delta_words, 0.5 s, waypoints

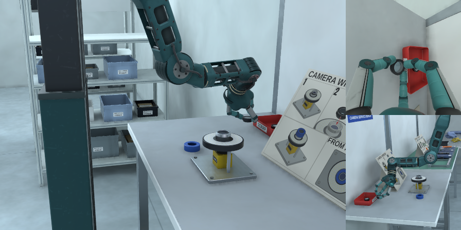R 276 418 1400, 44 71 55, 90 -35 -27, 28, tips 0 -28 152, 8 5 146, -24 14 152. Base. Camera 481, 0 29 96, 100 0 0

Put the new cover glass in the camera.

R right 62 up 25 near 95 cw 24 close 15t500513495i499499499m516491493 B500500500
